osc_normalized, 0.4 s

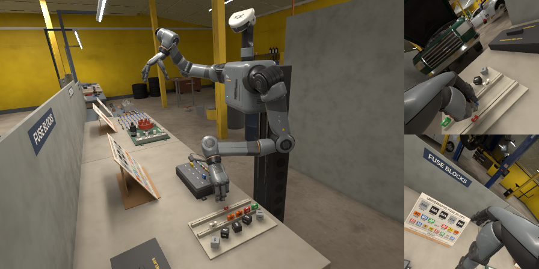R 505 -161 547, 0 0 -100, 100 0 0, 96, tips 17 -13 122, 29 106 123, 6 107 125, -18 107 121. L 357 344 92, 0 10 -100, 5 -99 -10, 0, tips 17 -40 122, 24 -55 124, 6 -54 124, -13 -40 59. Base. Camera 586 1027 626, -24 -91 -33, -96 28 -6

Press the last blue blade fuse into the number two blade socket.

[0.000, 0.000, 0.000, 0.000, 0.000, 0.000, -1.00, 0.000, 0.000, 0.000, 0.000, 0.000, 0.000, 0.000, 0.000, 0.000, 0.000, 0.000, 0.000, -0.078, -0.345, 0.169, 0.001, -0.002, -0.628, 1.00, 0.000, 0.000, 0.000, 0.000, 0.000, 0.000, 0.000, 0.000, 0.000, 0.000, 0.000, 0.000, 0.000, 0.000, 0.000]
